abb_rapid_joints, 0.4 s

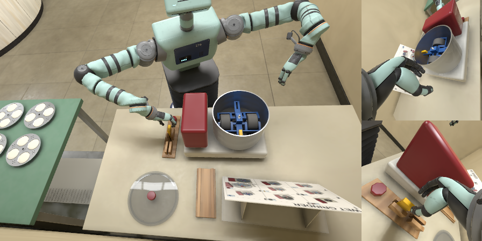R joints 72 98 -66 129 122 -47 -15, 421 -233 137, 0 0 -100, 38 93 0, 37, tips 13 15 104, 18 64 106, 3 64 105. L joints 68 96 -30 107 143 -85 -1, 486 303 305, 5 3 -100, -53 85 0, 37, tips 13 -14 104, 18 -64 105, 3 -64 106. Torso joints 160. Base. Camera 959 -200 985, -53 3 -84, 27 95 -13
T_ROB_R: MoveAbsJ [72.3,97.9,-66.3,129.0,121.6,-47.0,-15.3], vmax, fine, tool0;
T_ROB_R: g_MoveTo 36.8;
T_ROB_R: Set_thumb [12.7,14.6,104.2];
T_ROB_R: Set_index [17.7,63.9,105.5];
T_ROB_R: Set_middle [3.5,64.0,105.5];
T_ROB_L: MoveAbsJ [67.7,96.1,-30.3,107.1,143.0,-84.9,-0.5], vmax, fine, tool0;
T_ROB_L: g_MoveTo 36.9;
T_ROB_L: Set_thumb [12.6,-14.5,104.4];
T_ROB_L: Set_index [17.7,-64.1,105.0];
T_ROB_L: Set_middle [2.9,-63.9,105.5];
Set_torso [159.6];
Set_base [0.0,0.0,0.0];

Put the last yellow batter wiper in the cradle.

T_ROB_R: MoveAbsJ [69.2,96.4,-67.9,129.0,115.0,-42.8,-13.6], vmax, fine, tool0;
T_ROB_R: g_MoveTo 26.7;
T_ROB_R: Set_thumb [12.6,19.6,104.2];
T_ROB_R: Set_index [17.7,58.0,105.5];
T_ROB_R: Set_middle [3.5,58.8,105.5];
T_ROB_L: g_MoveTo 37.4;
T_ROB_L: Set_thumb [12.7,-14.2,104.4];
T_ROB_L: Set_index [17.7,-64.2,105.0];
T_ROB_L: Set_middle [3.0,-63.2,105.5];
Set_base [0.1,-0.1,0.0];
